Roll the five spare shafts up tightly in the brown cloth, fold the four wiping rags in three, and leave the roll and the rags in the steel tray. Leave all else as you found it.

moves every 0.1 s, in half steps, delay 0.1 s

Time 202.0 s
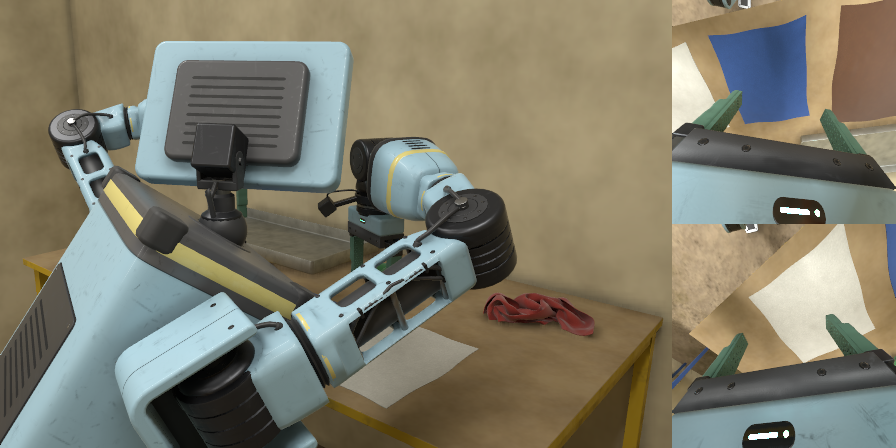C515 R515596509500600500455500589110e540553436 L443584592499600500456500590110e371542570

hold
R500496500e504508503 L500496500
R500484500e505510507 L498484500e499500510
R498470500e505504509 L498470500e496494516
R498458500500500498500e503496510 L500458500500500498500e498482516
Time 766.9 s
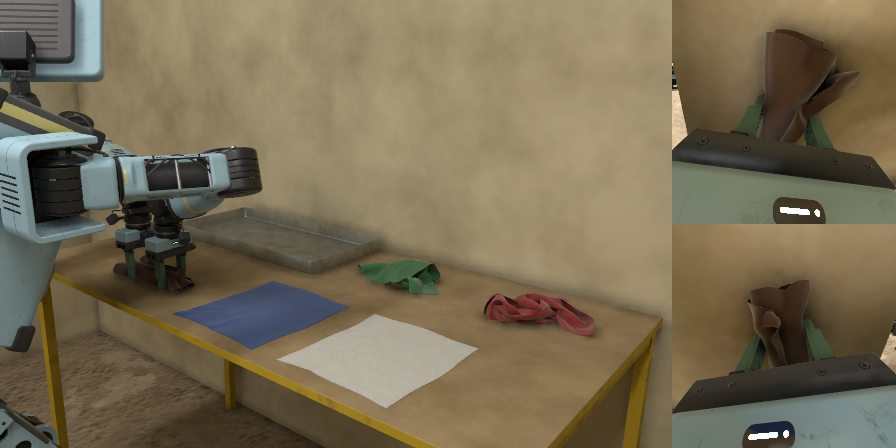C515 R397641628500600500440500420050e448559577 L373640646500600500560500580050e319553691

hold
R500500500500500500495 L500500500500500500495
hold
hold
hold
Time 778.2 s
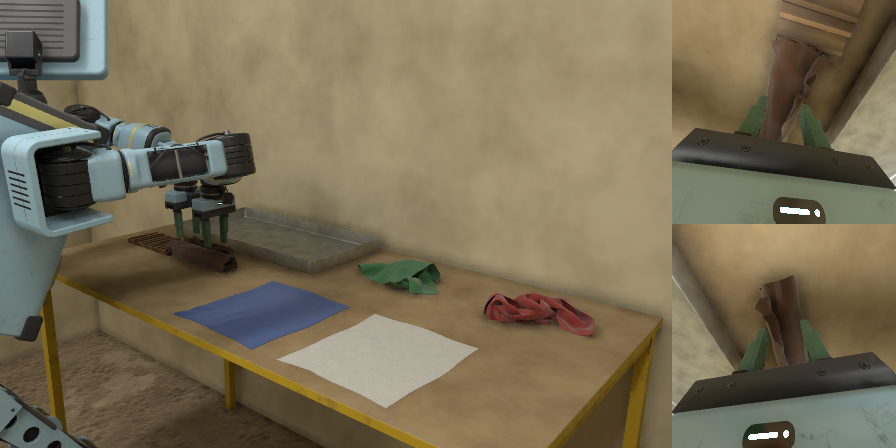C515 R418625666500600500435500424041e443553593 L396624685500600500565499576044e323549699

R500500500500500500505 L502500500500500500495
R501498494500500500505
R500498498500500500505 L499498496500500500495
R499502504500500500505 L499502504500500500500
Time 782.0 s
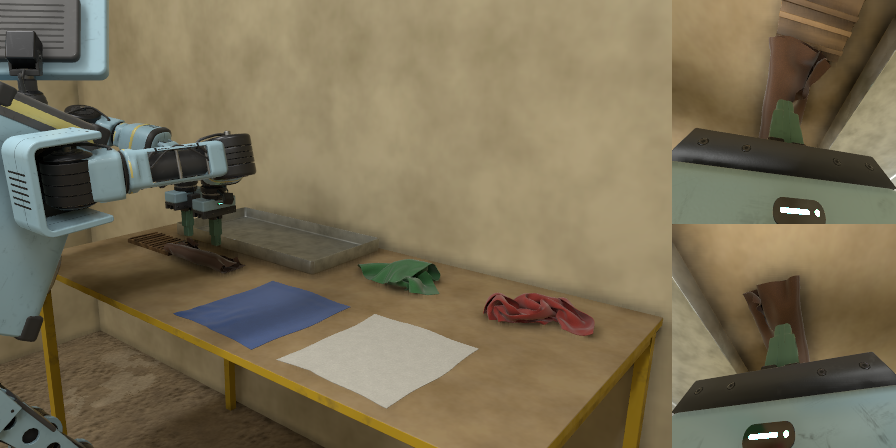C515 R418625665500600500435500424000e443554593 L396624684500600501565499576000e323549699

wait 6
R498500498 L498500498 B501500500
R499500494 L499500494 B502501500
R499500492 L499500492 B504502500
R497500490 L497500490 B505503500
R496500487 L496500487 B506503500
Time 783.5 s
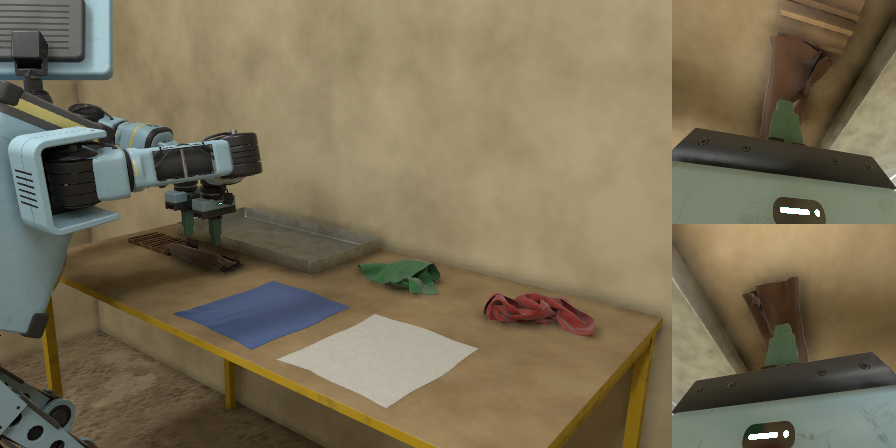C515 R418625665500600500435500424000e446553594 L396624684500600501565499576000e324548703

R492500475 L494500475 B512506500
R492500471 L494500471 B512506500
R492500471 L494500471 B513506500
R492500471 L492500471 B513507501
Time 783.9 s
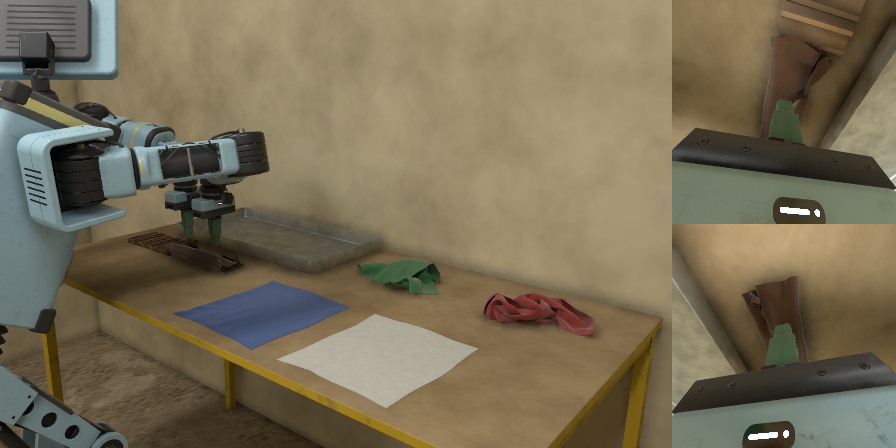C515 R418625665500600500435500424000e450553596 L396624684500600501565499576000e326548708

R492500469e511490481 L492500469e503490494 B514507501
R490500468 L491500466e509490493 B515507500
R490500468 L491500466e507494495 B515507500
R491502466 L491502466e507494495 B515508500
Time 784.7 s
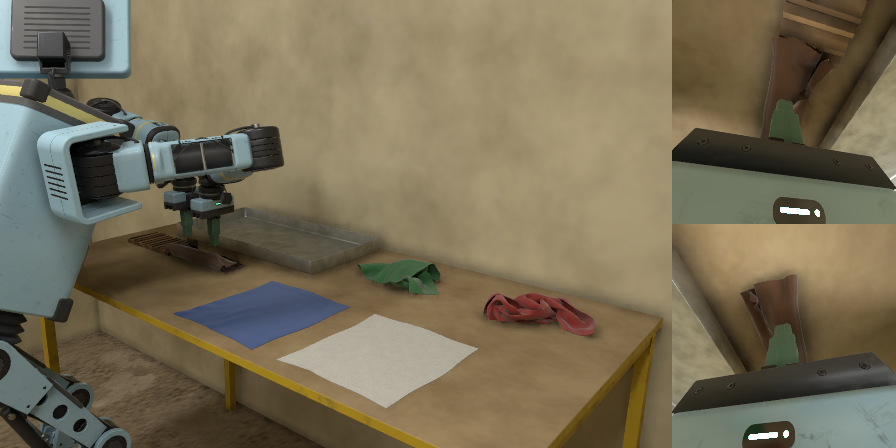C515 R418625665501600500435500424000e458551601 L395624684500600501565499576000e331545720

R492500469 L492500469 B514507500
R492500471 L492500469 B514507500
R490498470 L492498471 B513506500
R492498473 L492498471 B513506500
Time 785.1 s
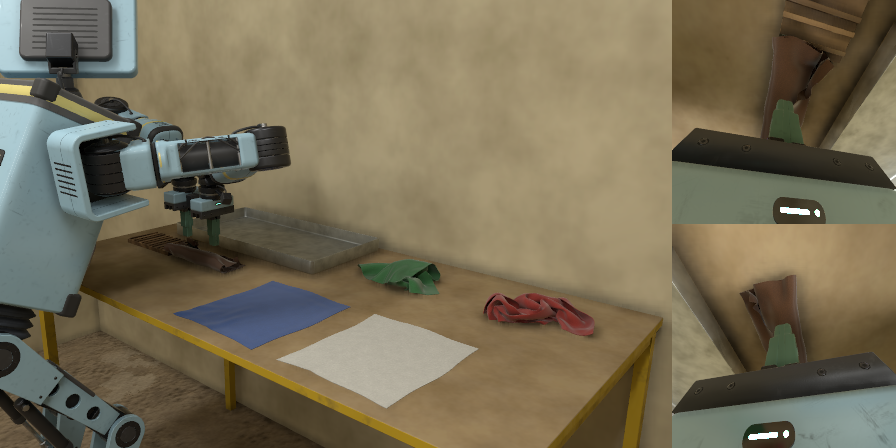C515 R418625665501600500435500424000e461551604 L395624684501600501565499576000e335545725

R494500473 L494500473500502500500 B512506501
R494500475 L494500475 B511505501
R493500479500502500500 L493500479 B509505500
R495500481 L495500481 B508504500
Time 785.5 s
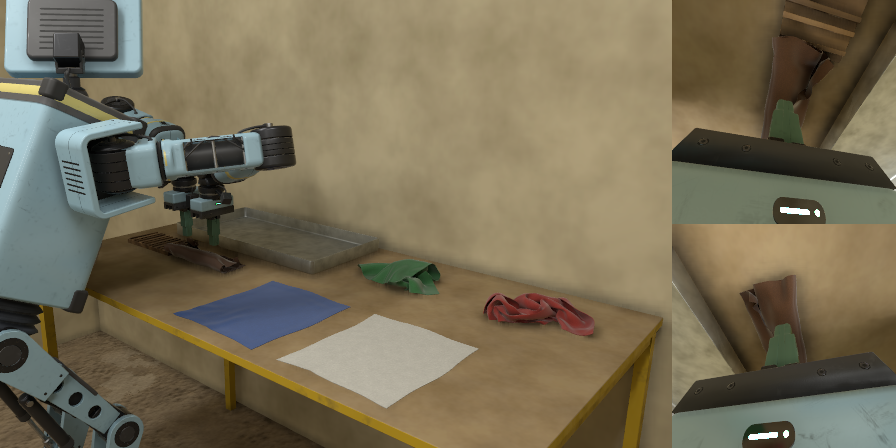C515 R418625665501600500435500424000e464551606 L395624684501600501565499576000e338545729

R494500483 L496500483 B508504500
R496500485 L496500485 B507503500
R497500490 L498500488 B505503500
R497500492 L497500490 B504502500
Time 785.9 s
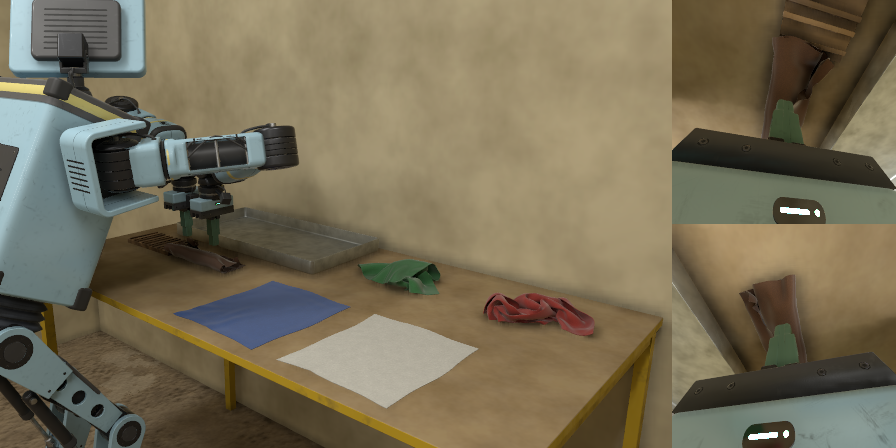C515 R418625665501600500435500424000e466551607 L395624684501600501565499576000e340545732

R497500493
R499500496 L500500498 B501501500
hold
hold
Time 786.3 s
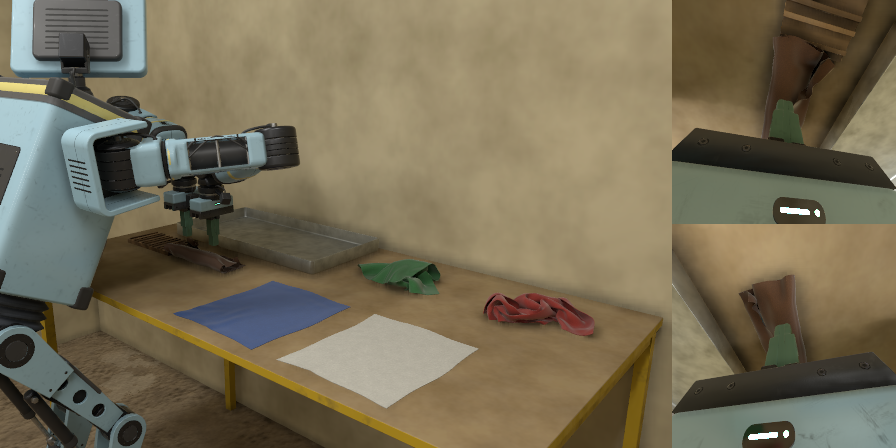C515 R417625664501600500435500424000e466551608 L395624684501600501565499576000e341545733

hold
L500500500
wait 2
R500500502500500500510 L500500502500500500510
R502502502500500500529 L502502502500500500529
R503504505 L504504503
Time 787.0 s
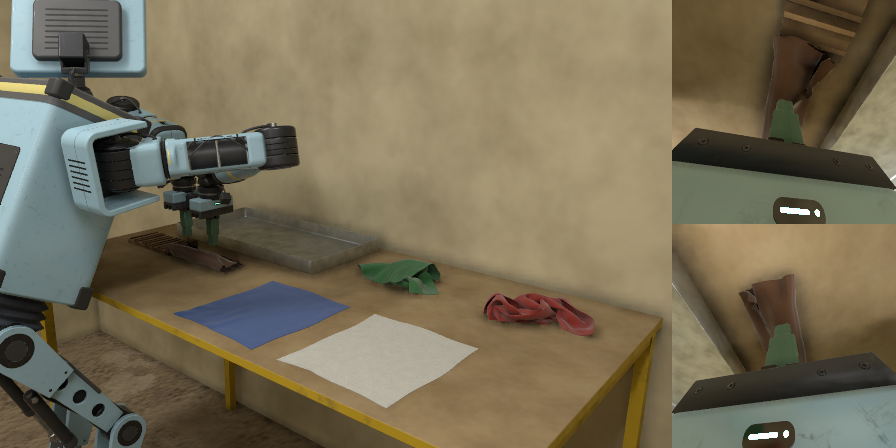C515 R417625665501600500435500424003e466551608 L395624684501600501565499576003e341545733

R503504505500500500531 L503506505500500500531
R503504505 L501504504
R503504507500500500525 L501504504500500500525
R503504507 L503504505
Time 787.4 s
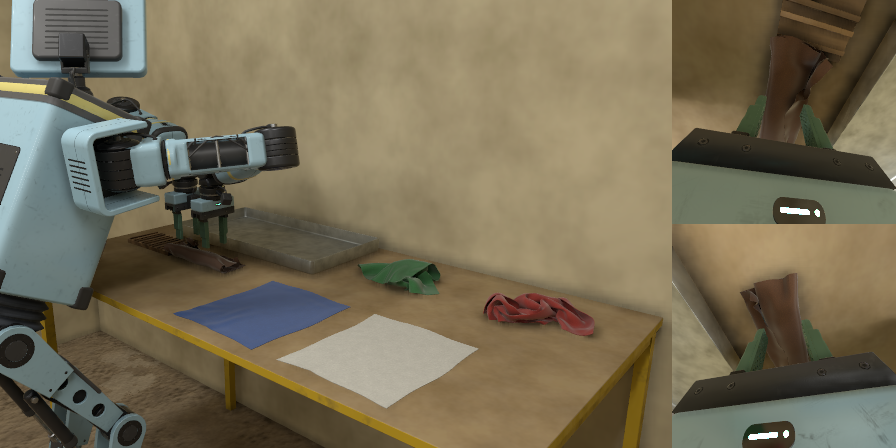C515 R418625666501600500435500424049e466551608 L395625685501600501565499576049e341545733

R503504507500500500525 L503506505500500500525
R503506507 L503504505
R503506505500500500516 L501504504500500500516
R503504505 L501504504
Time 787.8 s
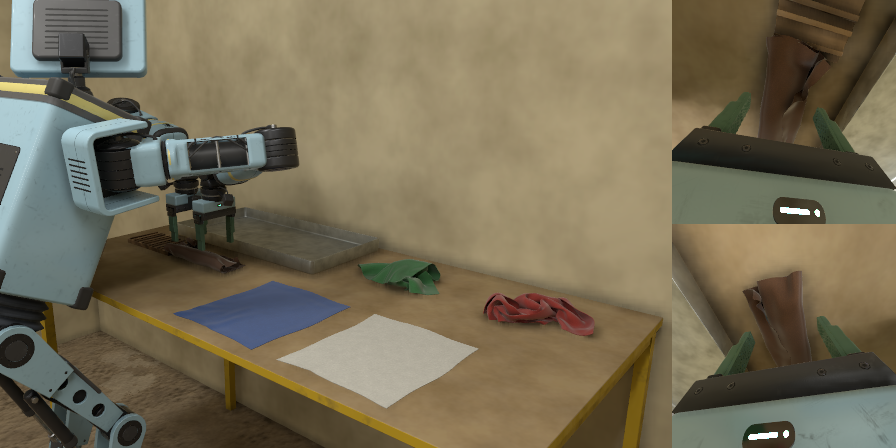C515 R419626667501600500435500424088e466552609 L396626685500600501565499576088e341546733

hold
L502500502
R500500500
hold
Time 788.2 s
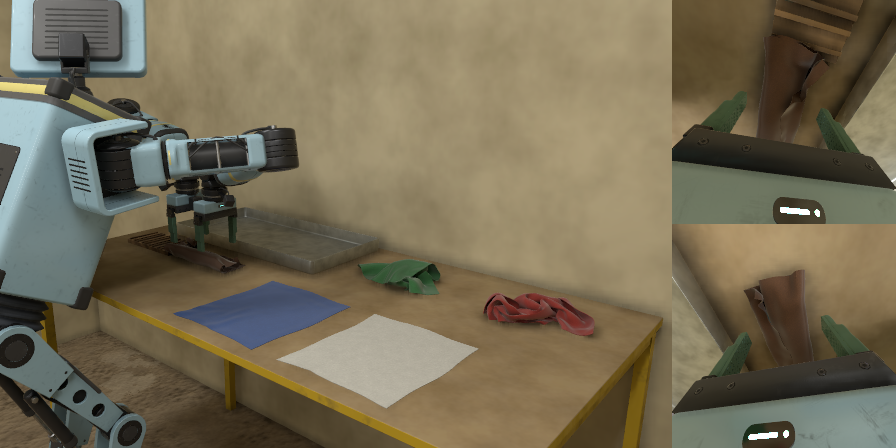C515 R419627668501600500435500424098e466552609 L396626686500600501565499576098e341546733

hold
R502504500 L500506500
R502510502 L502512500500500500495
R502518502 L502520502
R504524503 L502524502
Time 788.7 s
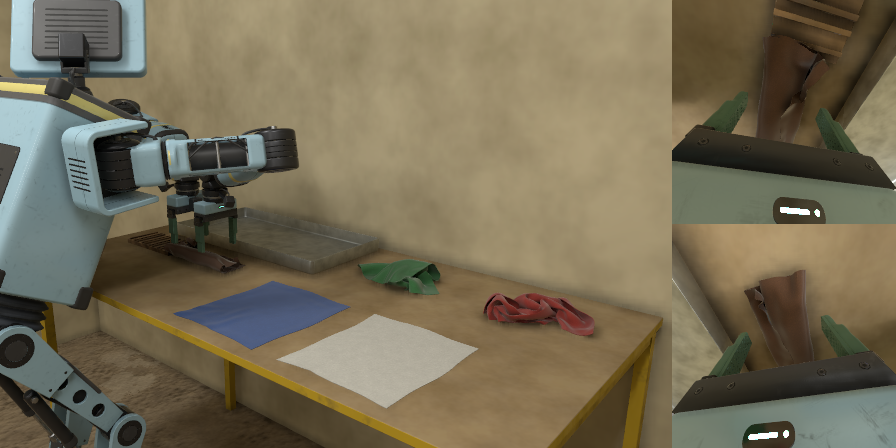C515 R419628668501600500435500424098e466553609 L396628686500600501565499576093e341547733

R504526503 L500526502
R504524503 L500526502
R502522502 L502524500
R500522502 L502522500500500500497
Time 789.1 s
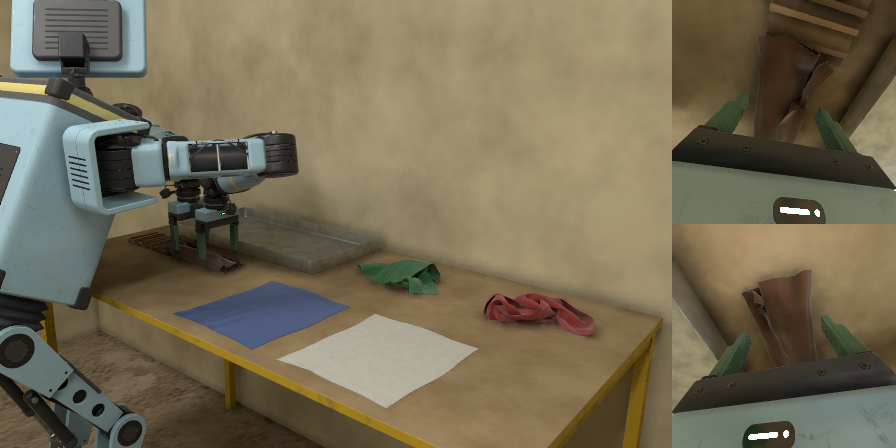C515 R420634668501600500435500424098e466557610 L397634687500600501565499576093e342552733

R500520500 L500520500
R500520500 L500520500
R500518500 L500518500e505504497
R500516500 L500514500
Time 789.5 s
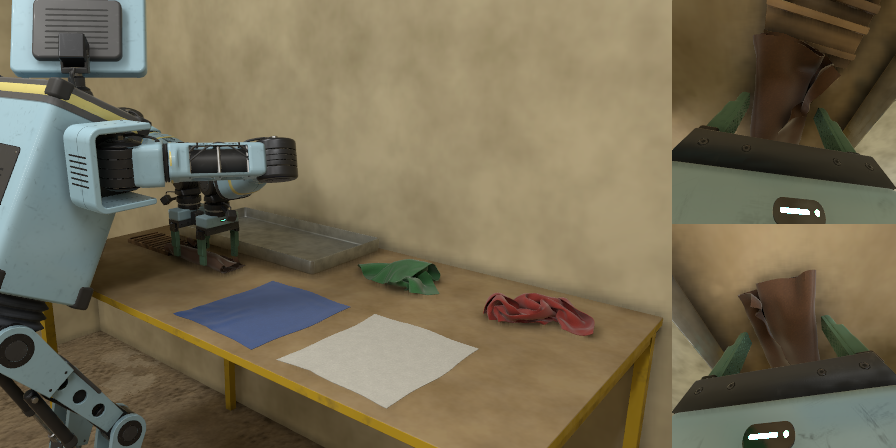C515 R420638669501600500435500424098e466559611 L397637687500600501565499576090e342554733

R500510500 L500510500
R498508500 L498510500
R500506500 L500506500
R500504500 L500504500
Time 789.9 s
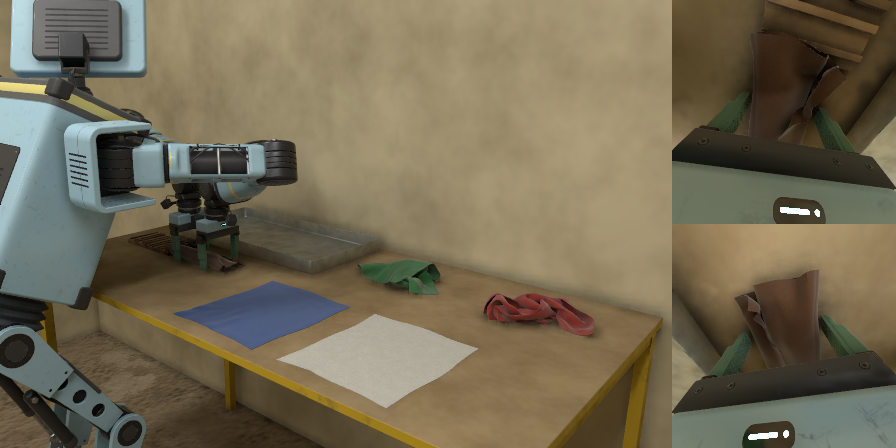C515 R420640669501600500435500424098e465560611 L397640687500600501565499576090e343554732

hold
hold
hold
hold
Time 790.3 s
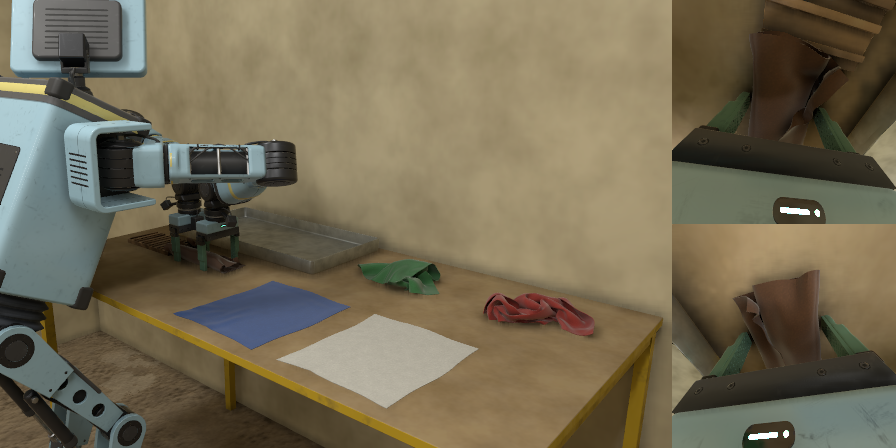C515 R420641669501600500435500424098e465560611 L397641687500600501565499576090e343555732

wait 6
R500500500500500500497
hold
R498500498500500500494 L500500498500500500495
L498500498
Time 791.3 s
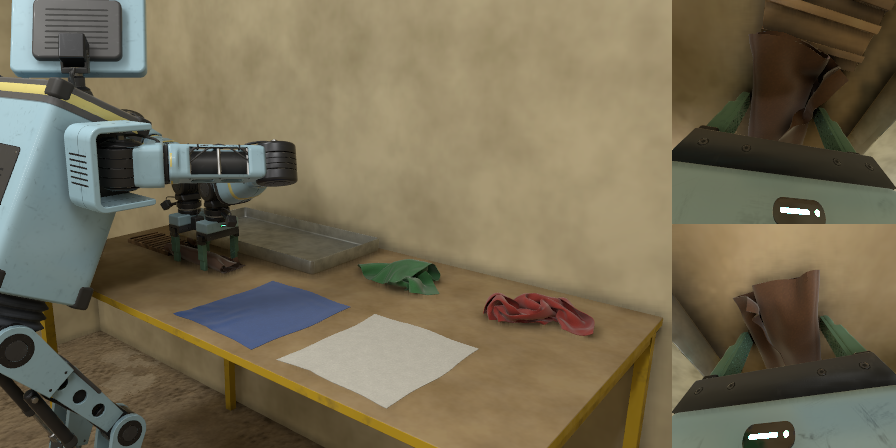C515 R420641669501600500435500424092e465560611 L397641687500600501565499576090e343555732

R498500498500500500496 L498500498500500500497
R498500498 L498500498
R496500497500500500495 L498500498500500500496
R496500497e500494502 L496500497
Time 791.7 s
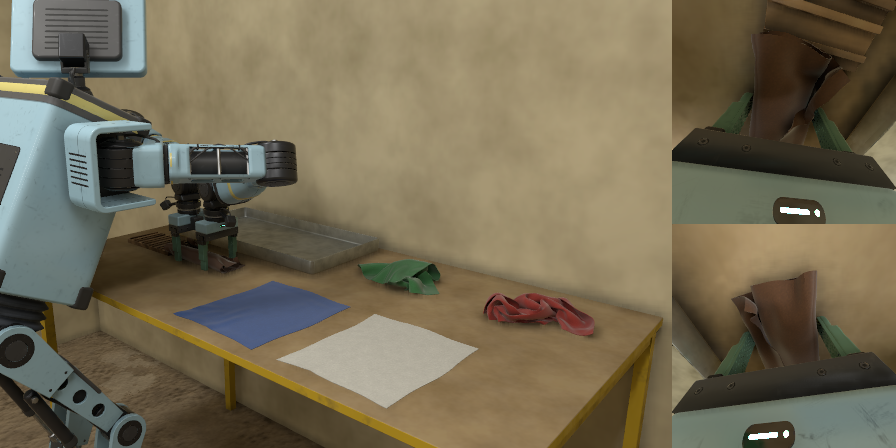C515 R420641668501600500435500424087e465561611 L397640686500600501565499576083e343555732

R496500497500500500496 L496500497500500500497
R498500498
R499502496500500500496 L498500498500500500496
R499502496
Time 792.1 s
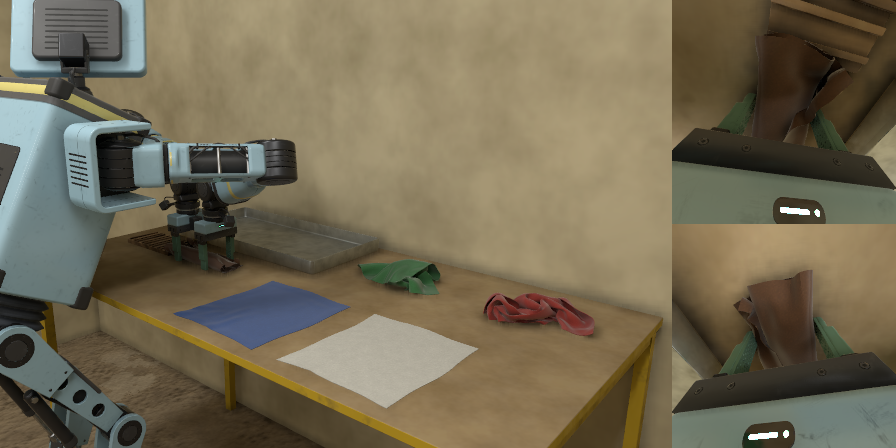C515 R419641668501600500435500424079e465560611 L396640686500600501565499576076e343555732

R497500495500500500496 L498500498500500500497
L498500498
R498500498500500500494 L498500498500500500496
R498500498500500500496 L498500498
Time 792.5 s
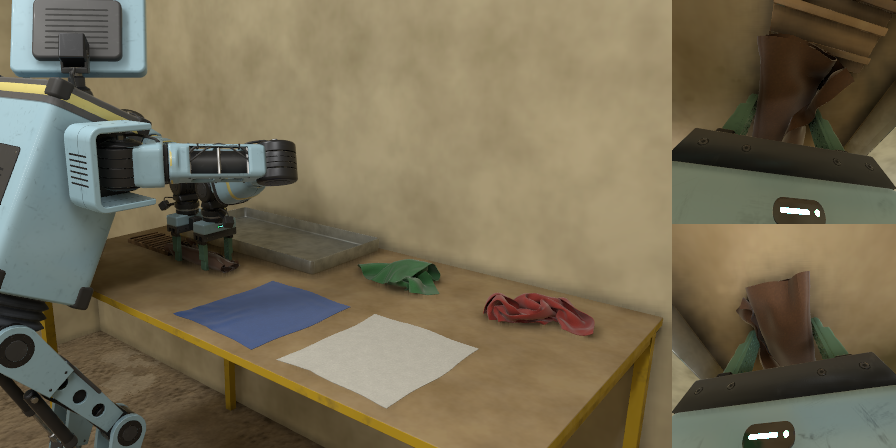C515 R418641667501600500435501424071e466560611 L396641685500600501565499576069e343555732

R497500495500500500497 L498500498500500500495
L499500496
R496500497498500500494 L497500495500500500497
R496500497
